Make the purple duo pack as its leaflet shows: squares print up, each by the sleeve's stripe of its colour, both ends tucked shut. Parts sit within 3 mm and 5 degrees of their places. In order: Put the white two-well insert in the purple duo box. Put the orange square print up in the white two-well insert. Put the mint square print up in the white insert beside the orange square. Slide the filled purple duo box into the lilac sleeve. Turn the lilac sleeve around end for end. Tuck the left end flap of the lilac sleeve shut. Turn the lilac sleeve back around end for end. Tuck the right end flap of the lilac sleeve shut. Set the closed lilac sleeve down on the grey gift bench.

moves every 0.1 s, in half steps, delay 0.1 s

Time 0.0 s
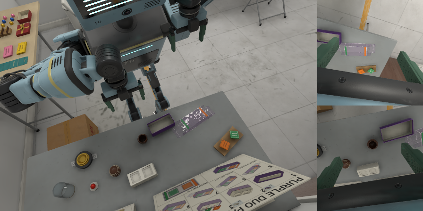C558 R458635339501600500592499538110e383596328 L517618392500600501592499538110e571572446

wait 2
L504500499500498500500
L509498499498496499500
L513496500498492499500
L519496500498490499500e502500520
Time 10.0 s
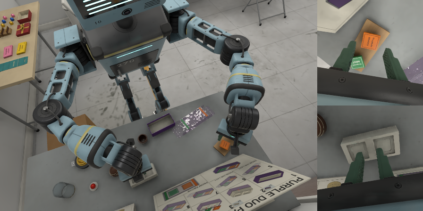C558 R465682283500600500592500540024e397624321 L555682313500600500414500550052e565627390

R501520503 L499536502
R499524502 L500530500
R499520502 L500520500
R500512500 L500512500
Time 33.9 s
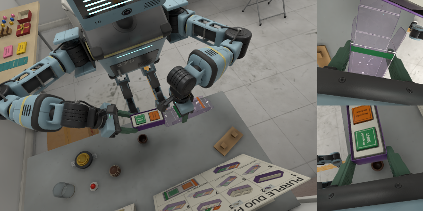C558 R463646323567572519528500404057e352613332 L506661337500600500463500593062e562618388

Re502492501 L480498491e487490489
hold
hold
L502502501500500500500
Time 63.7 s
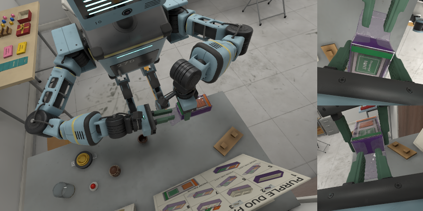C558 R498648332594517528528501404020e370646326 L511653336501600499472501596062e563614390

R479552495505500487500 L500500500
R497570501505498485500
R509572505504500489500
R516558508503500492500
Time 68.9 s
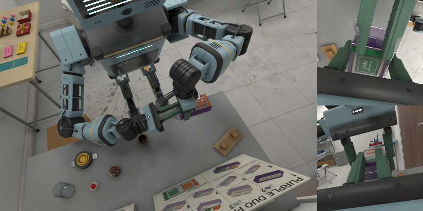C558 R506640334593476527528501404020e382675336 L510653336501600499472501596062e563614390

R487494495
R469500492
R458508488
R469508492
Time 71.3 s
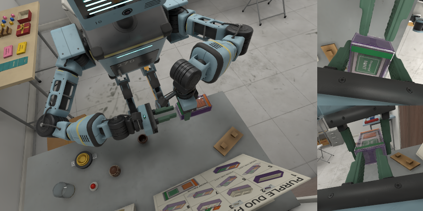C558 R499644332596506529529501404030e373656328 L511653336500600499472501596062e563614390

R410490473492500529539e429426509 L506546502
R446494484495500520500 L512572502
L510590501502500501500e513538506
R500500500 L508598501
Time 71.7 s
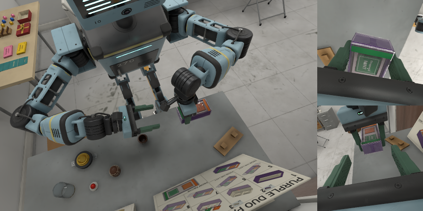C558 R484643328593523528528501404076e358641329 L512665337501600500472500596062e565619391

L504598501
L502598501
R500500500 L502592501
L500566500
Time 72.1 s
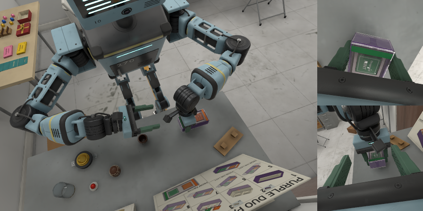C558 R484642328593523528528501404076e358641329 L513687337500600501472500596062e566629392

L500536500
L500516500
L500508500
L501504498
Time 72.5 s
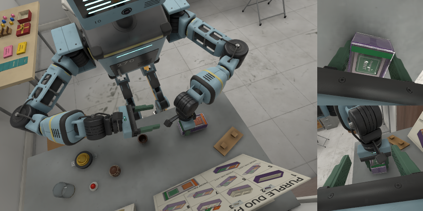C558 R484642328593523528528501404076e358641329 L513694337501600500472500596062e566634392

L500504500500500500512
hold
L500502500
hold
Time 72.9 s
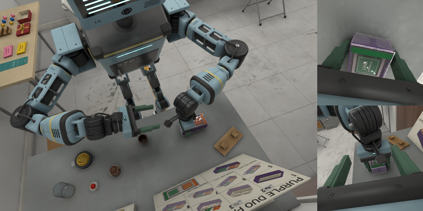C558 R484643328593523528528501404076e358641329 L513695337501600500472500596074e566635392

L500500500
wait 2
L500478500
L500452500
L500426500
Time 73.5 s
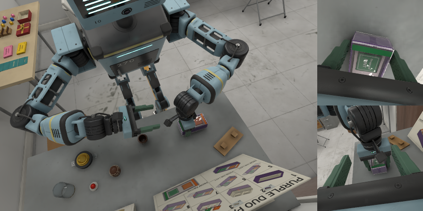C558 R484642328593523528528501404076e358641329 L513692337501600500472500596074e566634392

L500412500500500500510
L500404500
L499408502e496446499
L499424502
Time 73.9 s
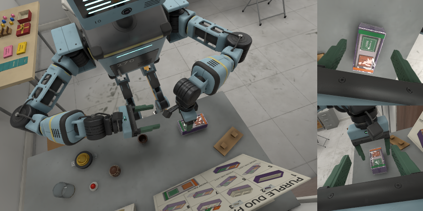C558 R484642328593523528528501404076e358641329 L513672337501600500472500596084e567625392

L500446500
L500472500
hold
hold
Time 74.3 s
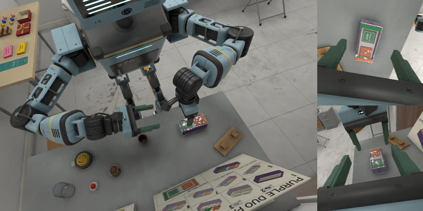C558 R484642328593523528528501404076e358641329 L513662337501600500472500596084e566618392

hold
hold
hold
hold
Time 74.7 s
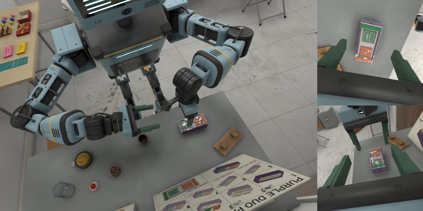C558 R484642328593523528528501404076e358641329 L513663337501600500472500596084e566618392

hold
hold
hold
hold
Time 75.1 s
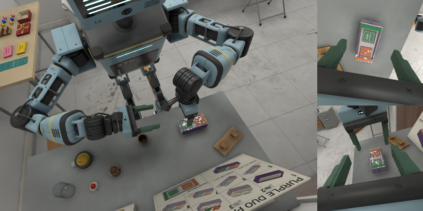C558 R484642328593523528528501404076e358641329 L513663337501600500472500596084e566618392

done
